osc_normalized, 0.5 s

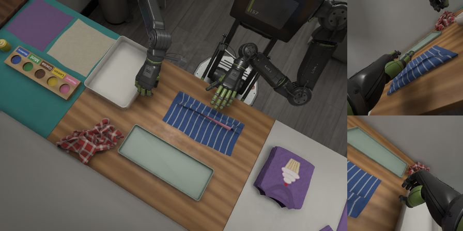R 562 -253 956, -1 4 -100, 100 -1 -1, 25, tips 15 27 124, 21 67 125, 4 67 125, -12 67 122, -27 69 109. L 409 -4 876, 47 0 -88, -88 -1 -47, 39, tips 71 -84 89, 26 -135 105, 4 -140 115, -17 -129 112, -37 -102 102. Base. Camera 849 -14 1820, -26 -12 -96, -50 86 3

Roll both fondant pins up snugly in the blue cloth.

[0.000, 0.000, 0.000, 0.000, 0.000, 0.000, 0.48, 0.000, 0.000, 0.000, 0.000, 0.000, 0.000, 0.000, 0.000, 0.000, 0.000, 0.000, 0.000, 0.000, 0.000, 0.000, -0.002, -0.001, -0.053, 0.000, 0.000, 0.000, 0.38, -0.023, -0.022, -0.013, -0.001, -0.009, -0.008, -0.002, -0.010, -0.016, 0.001, -0.023, -0.027, -0.005, -0.036, -0.037, 0.000, 0.000, 0.000]
